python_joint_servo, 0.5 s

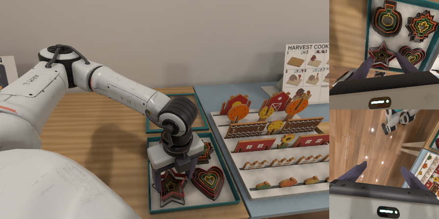R joints 156 78 -119 118 -61 115 -102, 300 -370 324, 0 0 -100, 56 83 0, 128. L joints 86 52 -98 130 -100 83 143, 331 185 55, 0 0 -100, 90 -44 0, 89. Torso joints 399. Base. Head 40 40. Camera 135 55 528, 58 49 -64, 65 -76 0
right.servo_j([2.717, 1.354, -2.071, 2.054, -1.059, 2.009, -1.788])
right.gripper.move(0.128)
left.servo_j([1.494, 0.908, -1.715, 2.276, -1.743, 1.446, 2.502])
left.gripper.move(0.089)
torso.move(0.399)
base.move(0.000, 0.000, 0.000)
head.move(0.701, 0.699)

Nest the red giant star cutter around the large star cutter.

left.servo_j([1.446, 0.899, -1.743, 2.257, -1.808, 1.412, 2.503])
left.gripper.move(0.081)
head.move(0.700, 0.699)
